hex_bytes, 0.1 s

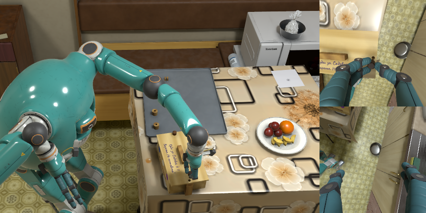R -242 1158 812, 37 92 -14, 36 -28 -89, 126, tips 0 -75 146, 12 74 147, -12 74 147. L 167 1350 1028, -2 100 8, 21 8 -97, 6, tips 0 12 144, 12 -12 146, -12 -11 146. Base. Camera 2241, 2 70 72, 100 -3 0

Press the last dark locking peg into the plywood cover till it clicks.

8008008008008008000008008008008008008008008008007FD801821800800800FFF800800800800800800800800800800800800
